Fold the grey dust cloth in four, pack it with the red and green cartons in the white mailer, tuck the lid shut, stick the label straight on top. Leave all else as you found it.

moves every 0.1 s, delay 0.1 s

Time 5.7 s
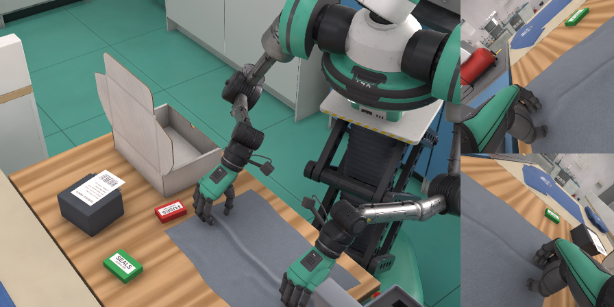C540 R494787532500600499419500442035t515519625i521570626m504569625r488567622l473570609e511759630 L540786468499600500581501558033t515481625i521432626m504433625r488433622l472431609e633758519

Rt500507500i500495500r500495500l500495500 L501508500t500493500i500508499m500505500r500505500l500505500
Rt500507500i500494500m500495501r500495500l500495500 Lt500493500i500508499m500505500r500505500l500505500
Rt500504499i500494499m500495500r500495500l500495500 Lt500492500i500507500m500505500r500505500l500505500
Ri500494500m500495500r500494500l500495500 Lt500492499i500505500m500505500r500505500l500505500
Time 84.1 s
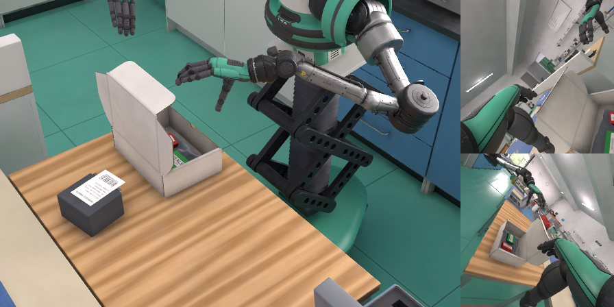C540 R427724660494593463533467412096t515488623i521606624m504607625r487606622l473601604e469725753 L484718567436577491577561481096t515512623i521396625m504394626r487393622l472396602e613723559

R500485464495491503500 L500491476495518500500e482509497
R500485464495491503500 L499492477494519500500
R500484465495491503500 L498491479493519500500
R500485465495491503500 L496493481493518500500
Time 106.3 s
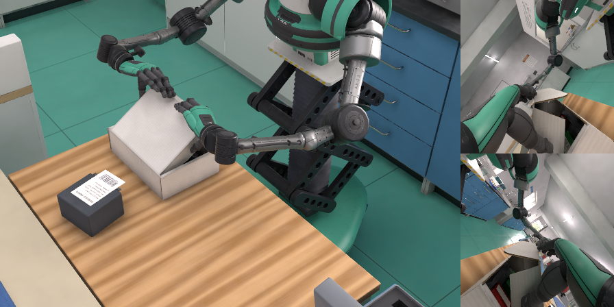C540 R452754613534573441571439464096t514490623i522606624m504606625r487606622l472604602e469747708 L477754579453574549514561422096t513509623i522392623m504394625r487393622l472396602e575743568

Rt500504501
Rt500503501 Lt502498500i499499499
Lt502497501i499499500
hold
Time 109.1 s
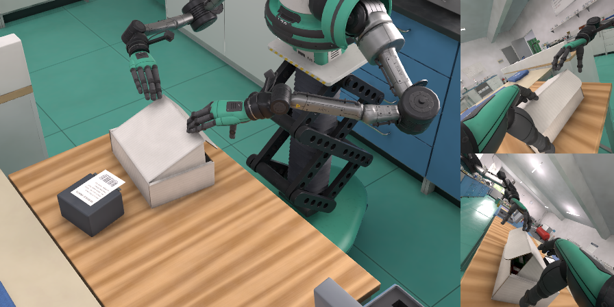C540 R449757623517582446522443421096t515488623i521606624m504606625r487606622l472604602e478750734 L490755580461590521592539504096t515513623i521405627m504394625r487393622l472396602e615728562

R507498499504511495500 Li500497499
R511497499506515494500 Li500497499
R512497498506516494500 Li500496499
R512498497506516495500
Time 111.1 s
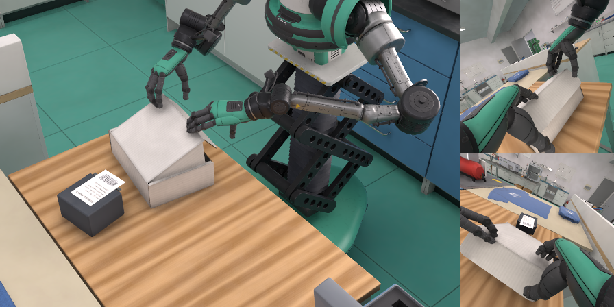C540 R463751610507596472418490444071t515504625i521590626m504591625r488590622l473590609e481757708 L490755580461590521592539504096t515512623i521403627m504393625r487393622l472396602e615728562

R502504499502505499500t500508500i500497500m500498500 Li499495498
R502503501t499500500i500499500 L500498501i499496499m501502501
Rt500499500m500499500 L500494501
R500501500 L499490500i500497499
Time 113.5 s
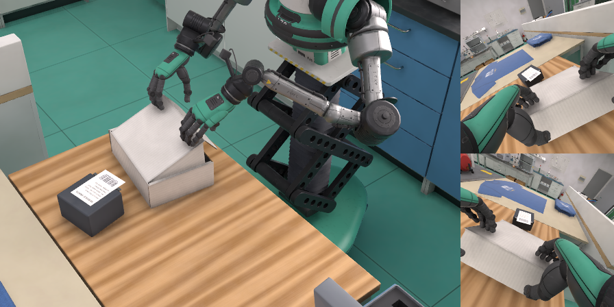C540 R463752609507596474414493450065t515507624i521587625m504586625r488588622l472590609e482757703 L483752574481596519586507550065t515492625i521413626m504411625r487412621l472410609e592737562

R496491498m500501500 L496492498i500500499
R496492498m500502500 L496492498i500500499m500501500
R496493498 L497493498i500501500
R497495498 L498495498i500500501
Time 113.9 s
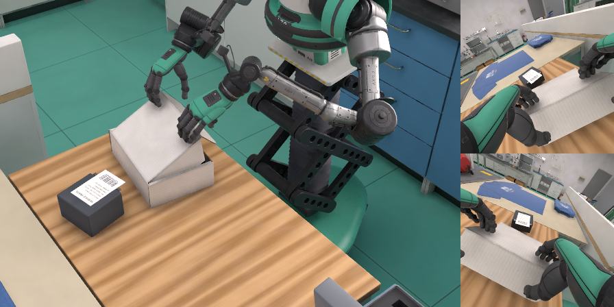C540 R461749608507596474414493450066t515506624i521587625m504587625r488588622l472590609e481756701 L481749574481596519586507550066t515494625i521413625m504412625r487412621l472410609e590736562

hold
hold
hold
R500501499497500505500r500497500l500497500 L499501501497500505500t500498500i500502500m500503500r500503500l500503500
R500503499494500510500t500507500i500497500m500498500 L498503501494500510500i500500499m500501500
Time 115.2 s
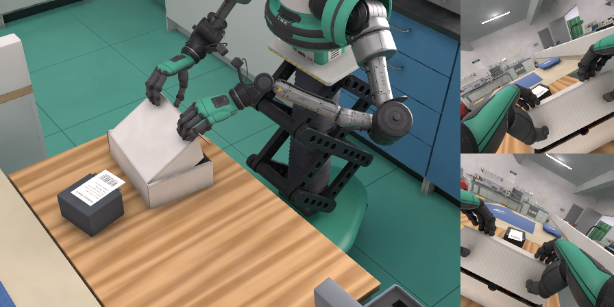C540 R459750606477587457422457454048t516518624i521579625m504581625r488580622l473582609e484759714 L478751573451587502578543545048t515483624i521421626m504419625r487418621l472418609e602741566

R498504499494501510500t500505499i500496499m500497499r500499500l500495500 L498503499494500511500t500495499m500505499l500506500
R498504499494501510500t500505500m500497500r500499500l500495500e503502512 L498504499494499510500t500494499i500504500m500505500r500501500l500504500
R498503499494500510500i500497500m500497500r500498499l500497500 L498503498494499510500i500504499l500503500
R498503499494500510500r500499499l500498500 L498503498494500510500t500495499m500504500l500503500
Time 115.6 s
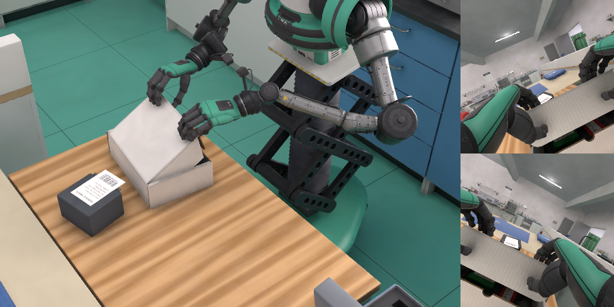C540 R458752605464578450430441459039t516522624i521574625m504577625r488577622l473575609e487760720 L477752572438578494570558541041t515480624i521425626m504423625r487419621l472426609e607745571

R498502499494500510500t500504499i500496500m500497500r500499500l500497500 L498502499494500510500t500495499i500503499m500504499r500501500l500503500
R498503499494500509500t500505499m500497500l500497500 L499502499495499510500m500504499
R499505500494500509500i500496499l500497500 L500504499495499510500
R501507501495500508500m500497499r500499500 L502507500495500509500i500502500r500501500
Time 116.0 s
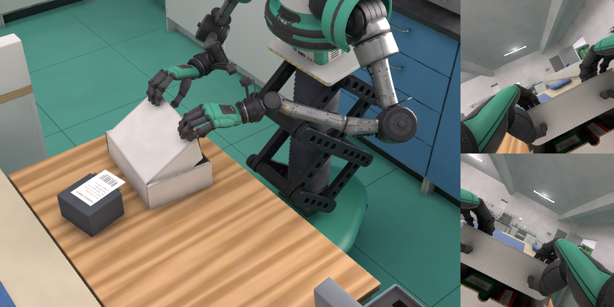C540 R457752605453568443440429464034t516525624i521573625m504574625r488576622l472572609e489761724 L476752572427568488561571535035t516477624i521427625m504426625r487420621l472429609e610752579

R502510502495501508500i500496500l500499500 L503509501495500509500t500496500i500502500
R504513503495501508500m500498500 L504512501495499508500m500502500
R505515503496500507500t499504499r500499500 L505514502496499507500i500502500m500503500r500501500
R505515503497500505500t499505499i500496499m500498500 L505514502497500505500t499496500i500502500
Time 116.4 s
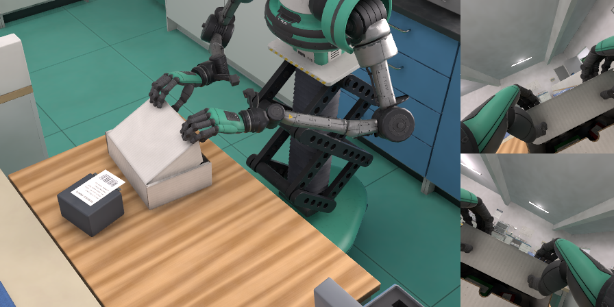C540 R458755605445557439449419470031t516526624i521571625m504573625r488575622l473571609e493762727 L477756572419557484551581530033t516476624i521428625m504428625r487420621l472429609e612760593

R504513503t499506499i500495499m500497499r500499500e503500504 L505513502i500503500
R504511502501500498500t500505499i500496499 L504511502501500499500i500502500
R503506502504500493500t500501500i500499500m500499500 L503505502504500494500t500499500i500501500m500501500
R503501502506500489500t501498500i500501500m500501500r500501500l500501500 L502501502507500489500t501502500i500499500m500499500r500499500l500499500e508478452
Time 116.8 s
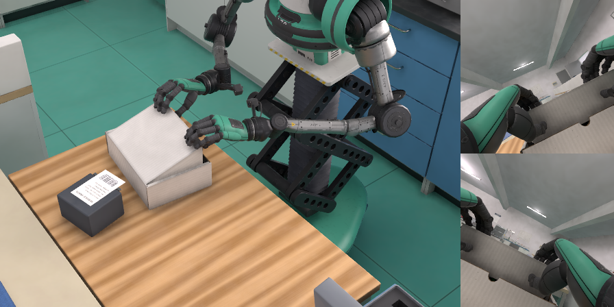C540 R460761606444554438452417472028t515528623i521570625m504572625r488574622l473571609e495762729 L479761573417554483548583528030t515474624i521430625m504428625r487421621l472429609e613763604

R502498501507500487500t500497500i500502500m500502500r500502500l500502500 L502498502508500487500t501503500i500497500m500498500r500498500l500498500
R502498501508500487500t500499500i499500500m500499500r500501500l500501500 L502499502508500486500t501499500i500500499m500501500r500501500l500501500
R503499501509500486500t500499500i500501500m500499500r500501500l500501500 L502500503508500485500t500499500i500500499m500501500r500501500l500501500
R504501502510500484500t500497500i500503500m500502500r500503500l500503500 L503502503509501484500t500502499i500498500m500499499r500497500l500498500
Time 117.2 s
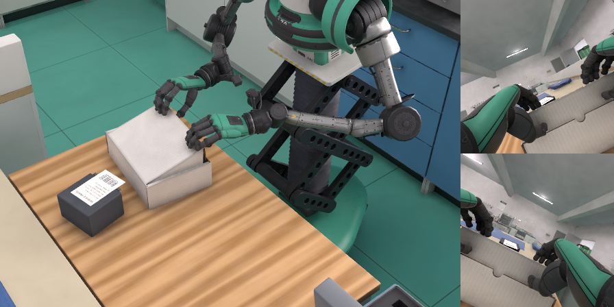C540 R461762607454569444438430464034t515525623i521572625m504575625r488576622l473572609e494762728 L480762574428569489561570536035t516477624i521428625m504426626r487420621l472428609e615753584

R505503503510500483500t500490501i500508500m500509500r500508500l500511500 L505504503510501483500t500509500i500491501m500493499r500491500l500490500
R505506503509499484500t500495501i500502500m500504500r500502500l500505500 L506507503510500483500t500504500i500498501m500498499r500498500l500494500
R505507502509499485500t500492500i500505500m500506499r500505500l500507500 L505508503509500484500t500507500i500495500m500495499r500496500l500491500
R504508502509500486500t500497500i500502500m500501500r500501500l500502500e493498488 L504509503508501485500t499504500i500498500m500499500r500499500l500496500
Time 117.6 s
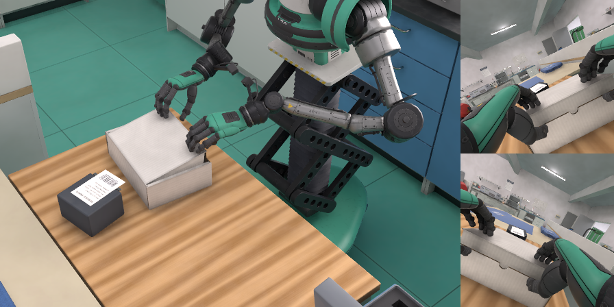C540 R464764609473585454424452456046t515518624i521578625m504581626r488581622l473580609e492762723 L483764575446584499575548545045t516482624i521423625m504420625r487415622l472422609e611744572

R504508502508500487500t500491500i500508500m500505500r500507500l500508500 L504509503507501487500t499509500i500491500m500493499r500492500l500491500
R504509502507500489500t500497500i500502500m500500501r500501500l500502500 L503509503507500489500t499503500i500497500m499499500r500498500l500498500
R503509502505500492500t500492500i500506500m500505500r500506500l500506500 L503509503506500491500t500507500i500493500m499495500r500494500l500494500
R502506502504500494500t500493500i500506500m500507500r500505500l500505499 L502506501504500493500t500507500i500493500m499494500r500495500l500495499
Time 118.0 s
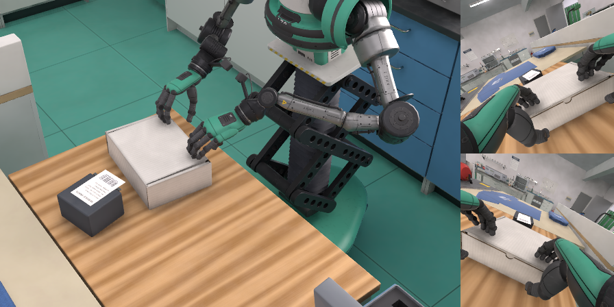C540 R466768610490593464417473452057t515512624i521583625m504585626r488585622l473586609e490762719 L485768577464593509583528548058t515489624i521417625m504413625r487411622l472414609e607741567

R497492502502500496500t500493500m500508499 L500492497i500494500m500494500r500495500
R491480502m500506500l500502499 L497481491501500498500m500495500r500496500e493490490
R482476502502500498500m500501500 L493477482501500497500m500500501r500499500l500499500
R474482504504501496500m500498500 L491482475502499495500m500503500r500502500
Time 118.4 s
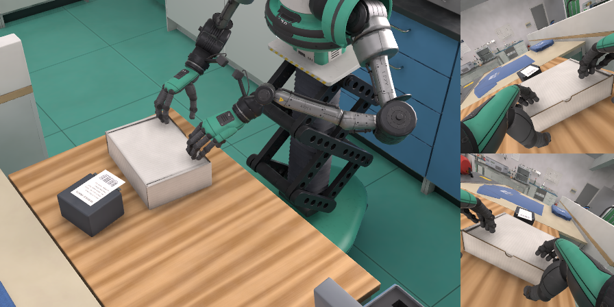C540 R465765611496595468415479451071t515505624i521589626m504592625r488590622l473588609e489761717 L486766576470594512584521549071t515495624i521411625m504407625r488405622l472409609e604739565

R466490505505502495500m500497500 L488490468502498494500r500504500
R461495506505503495500 L486496463502498493500m500502500r500505500
R458498507505503495500 L485499460502498493500r500503500
R457499507505502495500 L485499460502497493500
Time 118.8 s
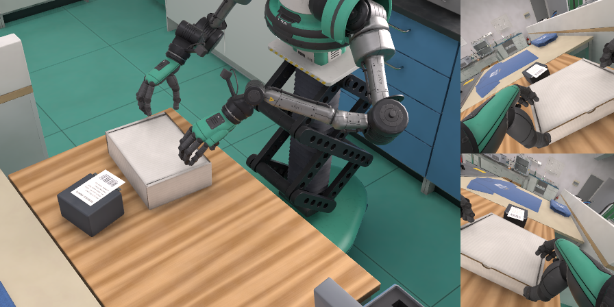C540 R452760613502597474413489452070t515504624i521589626m504590625r488590622l473588609e482758712 L481761563478596515585512552070t515496624i521411625m504410625r488409622l472409608e596736561

R458500507505502495500 L486500460502497493500
R461500507504502495500 L487500463502498494500
R475499505 L492500476501499496500
R491499502501501499500
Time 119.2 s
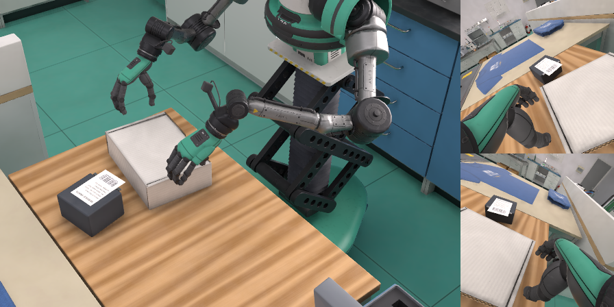C540 R435761616509598481411499454070t515504624i521589626m504590625r488590622l473588609e476753709 L475761546487598518584501555070t515496624i521411625m504410625r488410622l472409609e585734560

hold
hold
L500499500
hold
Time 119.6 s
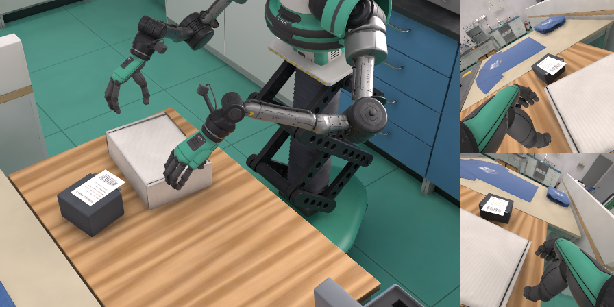C540 R432760617510598482411500455070t515504624i521589626m504590625r488590622l473588609e475752709 L475761544489598518583500555070t515496624i521411625m504410625r488410622l472409608e583733560

R499505499 L499505500
R497514497 L497515500500499500500
R496522496500499500500 L497524501
R498526496e504503506 L498527502
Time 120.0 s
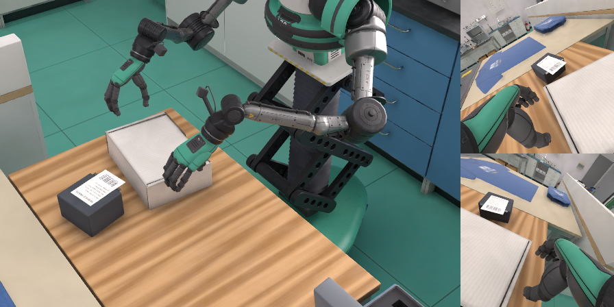C540 R432763616510598482411500455070t515504624i521589626m504590625r488590622l473588609e476753709 L474763544488598518583500556070t515496624i521411625m504410625r488410622l472409609e583734560

R501527497 L499527503
R502528498 L499527502
R503524496 L498522505
R505514491 L495514509
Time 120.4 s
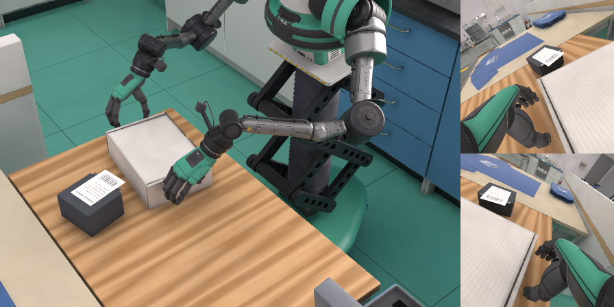C540 R432775615510598482411501454070t515504624i521589625m504590625r488590622l473588609e478755711 L473775545489598518583499556070t515496624i521411625m504410625r488410622l472409609e583738563

R507507489 L493507511
R506503490 L494503510
R505501496500499500500 L498501510500499500500
R504500501500497500500i501501500 L503500514500497500500
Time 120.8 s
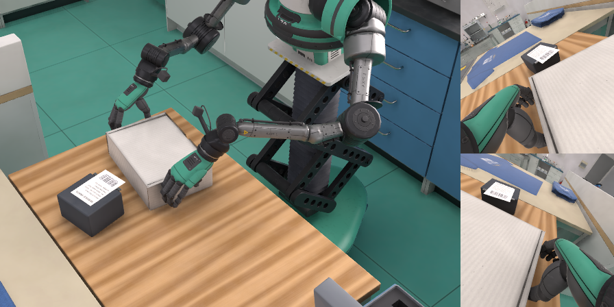C540 R433779611509598482411500454070t513504624i519589625m504590625r488590622l473588609e480756709 L471779548489598517583500556070t514495624i519411625m504410625r488410622l472409609e582740565

R504501506500496500500 L507500519500496500500
R504500509499495500500t503500500i503500500 L510500523500496500500t504501501
R504500509499494500500t504499501 L510500523501497501500t505502501i503501501
R504500508500494499500t505499501 L509500521501497501500e510501501
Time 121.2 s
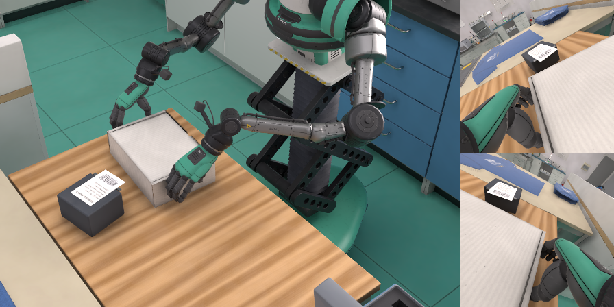C540 R434779614510598483413500450070t512505624i519590625m504590625r488590622l473588609e480756712 L474779554488598516579500561069t512494624i519410625m504410625r488410622l472409609e585742565

R503500506500496499500i504500500 L507500515501498500500t506502500i504501501
R501500504t505499500 L504500507t505502500
R498496505t505499500 L504496499t503496500i502502500m500502500
R494489509t505499500i503500501 L507490493t502490500i501505500m500503500
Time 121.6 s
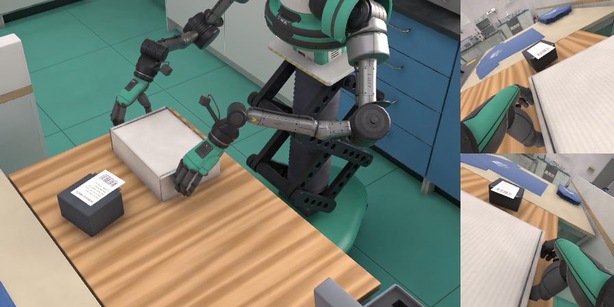C540 R434779618511598483416500446070t514505625i521590625m504590625r488590622l473588609e479755716 L478779558487598516576500565070t514495625i520410626m504410625r488410622l472409609e588742565

R492478511 L509479490t501488500i500506500m500504500
R495467508t499500500i499500500 L507467492t499504500i500498500m500499500
R497468505t497500500i498499500 L503464496t499509500
R499479502500499500500 L501469499
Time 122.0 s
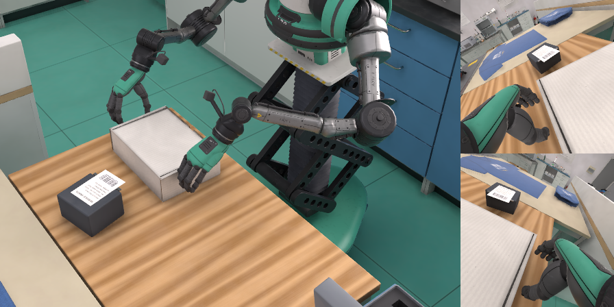C540 R432771621511598483416500446071t518504625i523590626m504590625r488590622l473589609e477753717 L480771555486598516577500564057t516487625i521415626m504413625r488410622l472409609e591738563

R499488500500497500500t498505500i499496500m500494500r500495500l499497500 L499475500t500492499i500507499m500507500r500506500l500506501
R500491499500493501500t499510500i499491500m500489500r500489500l499491500 L497477501499499500500t500490500i500510500m500512500r500511500l500511501
R500491500500489501500t500510500i500490500m500488500r500488500l499492499 L492480504496499502500t500489500i500511500m500512500r500512500l500511500
R500490500500485502500t500510500i500489500m500488500r500488500l500495498 L486484507493498505500i500507500r500508500
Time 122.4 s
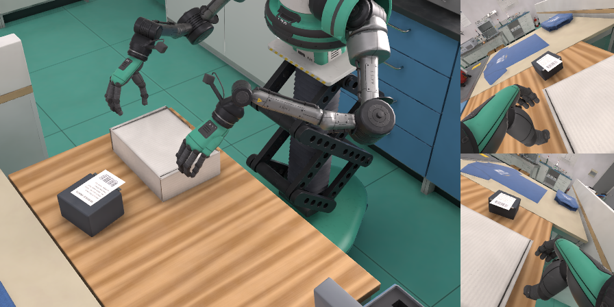C540 R432764621512598483419500442062t515508625i521585626m504584625r488585622l473584611e474751717 L480759555486598516577500564055t515488624i521417625m504418625r488416622l473415611e588735561

R500491500500482502500t500510500i500488500m500488500r500488500l500493499 L482490509491497506500t500494500i500503500m501500500r500506500l500503499
R500491500500481502500t500510500i500487500m500488500r500488500l500488500 L480495510490496506500t500501500i500502500m500502500r500502500l500501500
R499491499500482502500t500510500i500494500m500495500r500495500l500493500 L479498511490496506500t500497500i500505500m500504500r500504500l500504500
R500491499500482502500t500503500i500497500m500498500r500495500l500495500 L478499511490497507500t501494499i500504500m500502500
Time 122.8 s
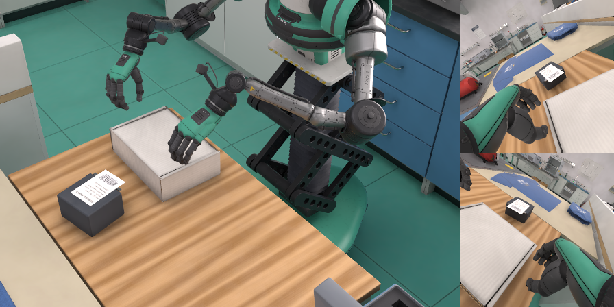C540 R432760621513598487436498424034t515521625i521570626m504569625r488569622l473573609e471748718 L473755558479598503573514567042t515481625i521424625m504423625r488425622l473422609e583737562

R501491498501482501500t500507498i500494498m500497499l500497500 L479500510490497507500t501483496i500508498m500504499
R501492496501482501500t500502500i500497500m500497500l500498500 L479500510490497507500t500498500i500501500m500501500
R501493494500481502500t500506498i500497499m500499499l500499500 L479500511490496507500t500494499i500505499m500503499e483506508
R502494493500481502500t501514496i500494498m500497499 L479500511490496506500t499507502i500497501m500500501
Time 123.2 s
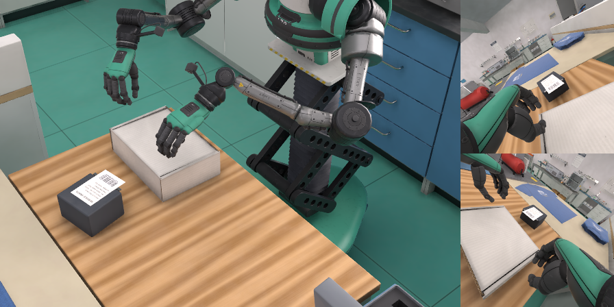C540 R432757621514599492458498409021t515528624i521564625m504565625r488565622l473567609e468744716 L463754562469594488568531567026t516471623i521431624m504428625r488427622l473426609e576741566

R502496492500482501500t500501500i500499500m500500501 L479501510490497506500t500505501
R502497492500482501500t500505499i500497500m500498500 L478500510490497507500
R502499491500482502500t499493503i500504502m500501501 L478501510490497507500i500499500
R502499491500482502500i500503501 L478501510490496507500
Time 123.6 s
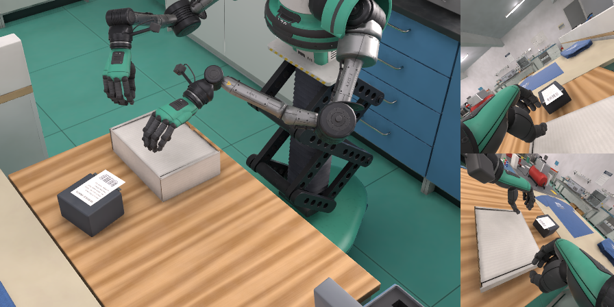C540 R433755617513599496488498401013t516535623i521561625m504563625r488565622l473567609e464740709 L452754566461587471560548564034t515478624i521428625m504428626r488428622l473426609e566744572

R502500491500481502500 L479503507490496506500
R502500492500481502500t500498500 L479505504490497506500
R502501491500482502500 L480508499490497507500
R503501491500482502500 L482511495490497507500
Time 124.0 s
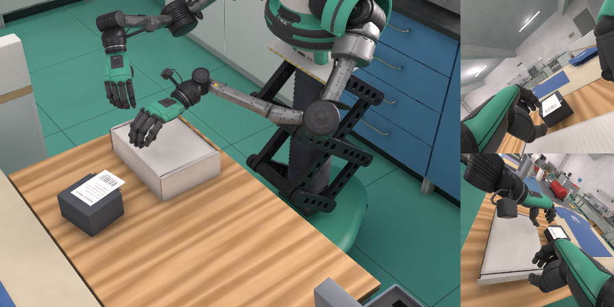C540 R433755614511599500513498401020t515529625i521564626m504564626r488565622l473567609e463738704 L444755568456579458553561559035t515478624i521428625m504428626r488428622l473426609e560745577

R503501491501482502500 L484514491490496507500
R502500491501482502500 L486514488490496507500e489499508
R502500493500486501500 L491511490492498505500
R501500497500493501500 L496505494
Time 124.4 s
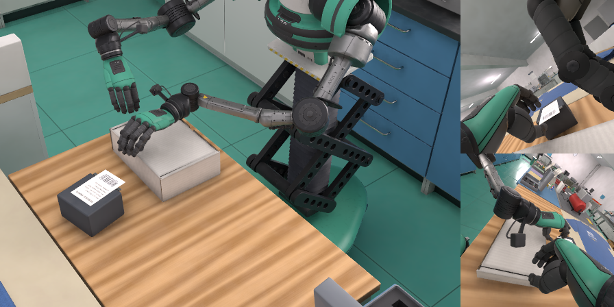C540 R434756610508600504539500408020t515529624i521564626m504564626r488565622l473567609e461733695 L437760564451567444543574552035t515478624i521428625m504428626r488428622l473426609e554746582

hold
hold
hold
hold
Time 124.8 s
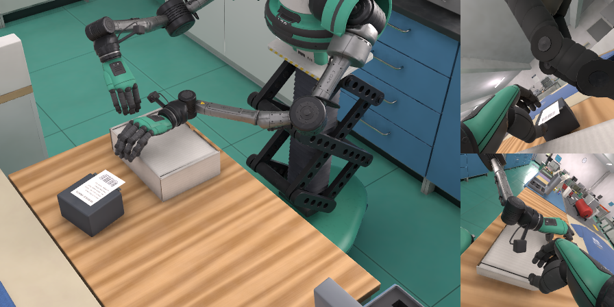C540 R434756609507600504545500411020t515529624i521564626m504564626r488564622l473567609e461732693 L436761562450564442542576549035t515478624i521428625m504428626r488428622l473426609e553746582

R493499508 L497506494
R486499517 L493512489
R483499521 L491514487
R485499520 L490513487500499500500
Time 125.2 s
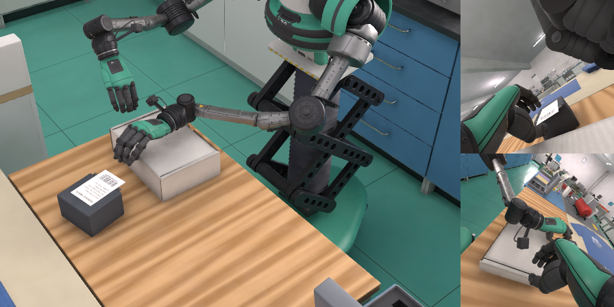C540 R431756614507600504545500410020t515529624i521564626m504564626r488565622l473567609e460731697 L434765559450565442542576549035t515478624i521428625m504428626r488428622l473426609e552745583

R490498512 L490511485
L489508484
R500499500 L488505484
L488502485
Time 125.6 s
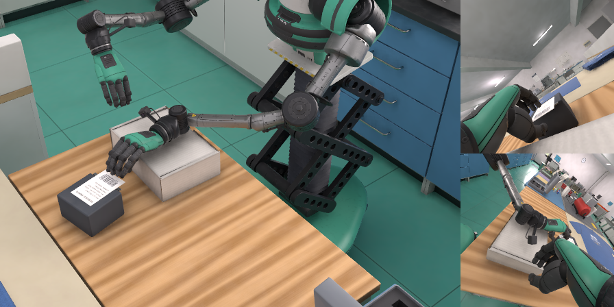C540 R427755618507600504545500410020t515529624i521564626m504564626r488564622l473567609e459731698 L430769553451565441541576550035t515478624i521428625m504428626r488428622l473426609e548744585

L492500491
hold
L500499500
Lt500497500i500502500m500504500r500503500l500503500
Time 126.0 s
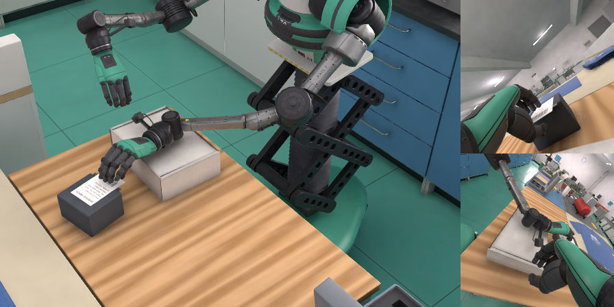C540 R427755618507600504545500410020t515529624i521564626m504564626r488564622l473567609e459731698 L426770549451565441541576550035t515478624i521428625m504428626r488428622l473426609e544742586

Lt500495500i500504500m500506500r500505500l500505500
Lt500495500i500504500m500506500r500505500
Lt500495500i500504500m500506500r500505500l500505500
Lt500495500i500504500m500506500r500505500l500505500
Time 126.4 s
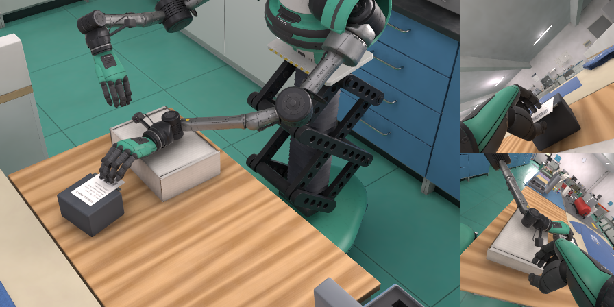C540 R427755618507600504545500410020t515529624i521564626m504564626r488564622l473567609e459731698 L426770549451565441541576550025t515473624i521432625m504434626r488433622l473430609e544742586

Lt500496500i500504500m500506500r500505500l500505500
Lt500496500i500505500m500506500r500505500l500505500
Lt500496500i500505500m500506500r500505500l500505500
Lt500495500i500505500m500506499r500505500l500505500
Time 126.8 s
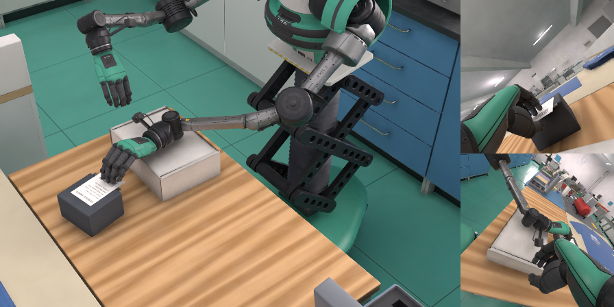C540 R427755618507600504545500410020t515529624i521564626m504564626r488564622l473567609e459731698 L426770549451565441541576550014t515468625i521437625m504441626r488439622l473437609e544742586

Lt500495500i500505500m500506499r500505500l500505500
Lt500495500i500505500m500501499r500505500l500505500
L500501500t500501500i500505500r500505500l500505500
Li500505500r500505500l500505500
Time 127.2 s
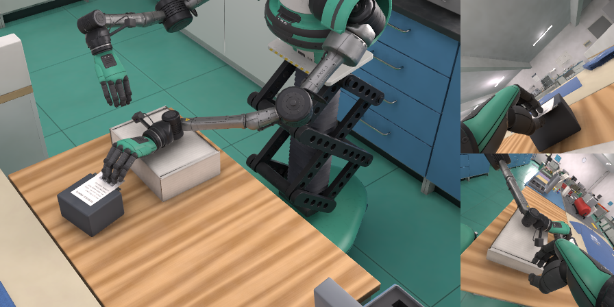C540 R427755618507600504545500410020t515529624i521564626m504564626r488564622l473567609e459731698 L426769549451564441541576550005t515464625i521443626m504443626r488445622l473443609e544742586

Lt500496499i500501499m500503499
Lt500488497i500503499m500504499r500501499
Li500502499r500502499
Lt501491498i500503499
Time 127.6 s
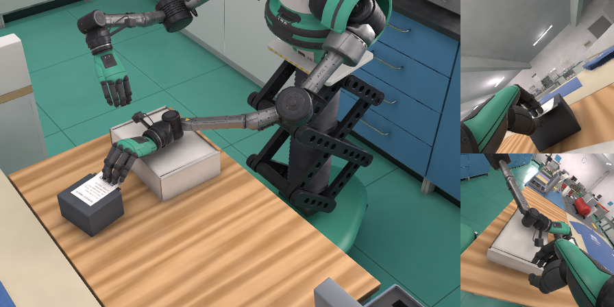C540 R427755618507600504545500410020t515529624i521564626m504564626r488564622l473567609e459731698 L426769549451564441541577549002t515461624i521444626m504443626r487446622l473447609e544742586

Li500505498m501505498
Lt501495498m501506497r501504498
Lt501494497i499506497r501505498
Lt501493497
L500501500t501491497i499506497r501504498
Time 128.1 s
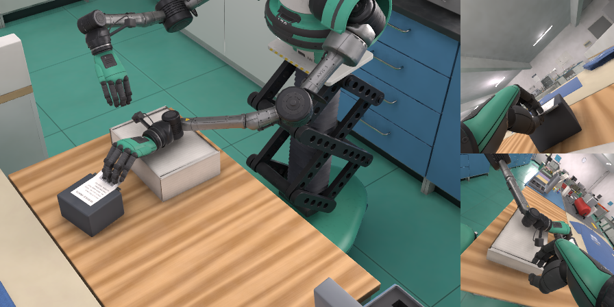C540 R427755618507600504545500410020t515529624i521564626m504564626r488564622l473567609e459731698 L426769549451564441541577549000t516459623i521445625m504444625r487447622l473447609e544742586

L502497502t501490497i500506498m500506497
L503492503
L505483506i500506498
L506474507i499507498m500503499r500501500e508498489
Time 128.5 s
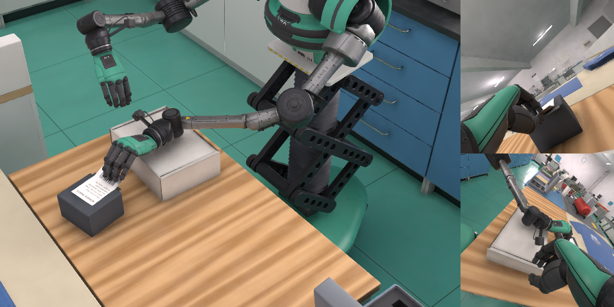C540 R427755618507600504545500410020t515529624i521564626m504564626r488564622l473567609e459731698 L427767550451565442542576550000t516458623i521446625m504447624r488448621l473447609e545742586

L507465507500502500500e510495485
L507458507500504500500l500501500e512494482
L509455511500505500500m500503499e513494483
L512460517500505500500e513496486
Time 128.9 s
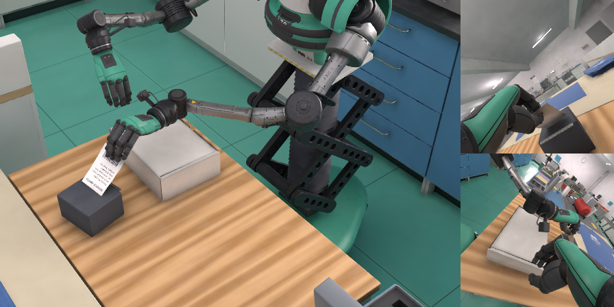C540 R427755618507600504545500410020t515529624i521564626m504564626r488564622l473567609e459731698 L430752553449565443543576548000t516458623i520446625m504447624r488449621l473448609e549740580

L516471527500506500500e514501490
L519486535500506500500e515506495
L521497540500505500500e514510499
L522501541500505501500e514510501
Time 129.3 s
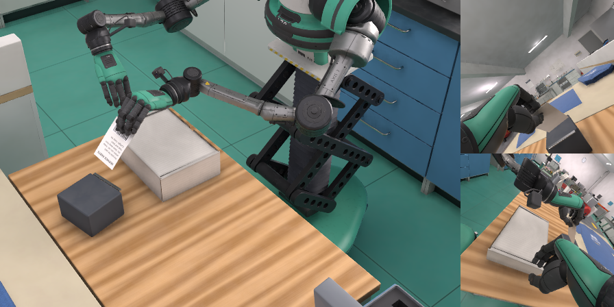C540 R427755618507600504545500410020t515529624i521564626m504564626r488564622l473567609e459731698 L437741566444565448547576544000t516458623i520446625m504447624r488449621l473448609e555741575

L525506540500505500500e516511501
L528507536500505500500e519511500
L533510533500505500500e523511498
L534512527500505500500e526509497
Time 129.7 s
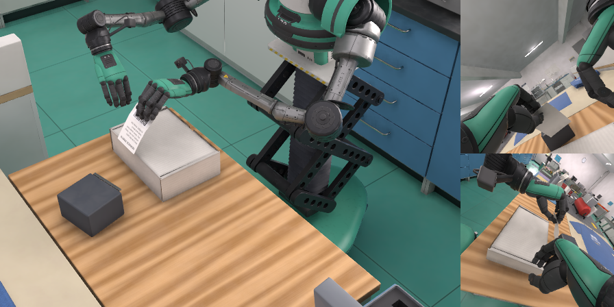C540 R427755618507600504545500410020t515529624i521564626m504564626r488564622l473567609e460731698 L448744582440564452550577540000t516458623i520446625m504447624r488449621l473448609e563745575

L524515518
L513518510
L507520507501500499500
L507518505501500498500
